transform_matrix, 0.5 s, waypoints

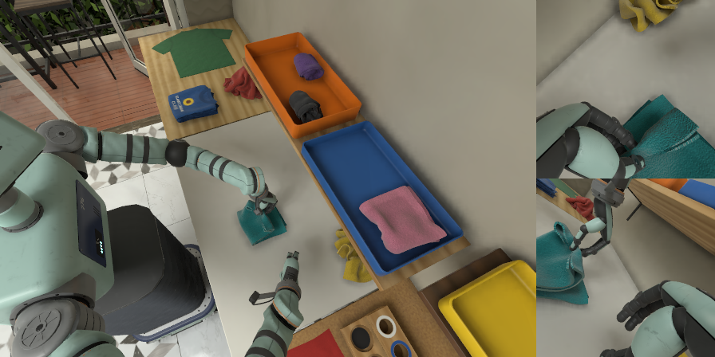R 529 -241 903, 12 24 -96, 69 68 26, 33, tips 12 16 104, 18 62 105, 3 62 105. L 533 -34 869, -37 -11 -92, -92 -6 38, 4, tips 15 -32 103, 19 -49 105, 3 -49 104. Base. Camera 405 -358 1696, 21 46 -86, 92 -39 1
right matrix: -0.716 0.688 0.120 0.529 0.693 0.679 0.243 -0.241 0.086 0.257 -0.962 0.903; gripper: 0.033; thumb: 0.012 0.016 0.104; index: 0.018 0.062 0.105; middle: 0.003 0.062 0.105
left matrix: 0.096 -0.923 -0.372 0.533 -0.992 -0.059 -0.108 -0.034 0.078 0.379 -0.922 0.869; gripper: 0.004; thumb: 0.015 -0.032 0.103; index: 0.019 -0.049 0.105; middle: 0.003 -0.049 0.104
base: 0.000 0.000 0.000

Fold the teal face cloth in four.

right matrix: -0.716 0.688 0.120 0.529 0.693 0.679 0.244 -0.241 0.087 0.258 -0.962 0.903; thumb: 0.013 0.016 0.104
left matrix: 0.099 -0.886 -0.454 0.556 -0.992 -0.051 -0.116 -0.032 0.079 0.461 -0.884 0.837; gripper: 0.000; thumb: 0.015 -0.049 0.096; index: 0.017 -0.038 0.100; middle: 0.004 -0.044 0.102
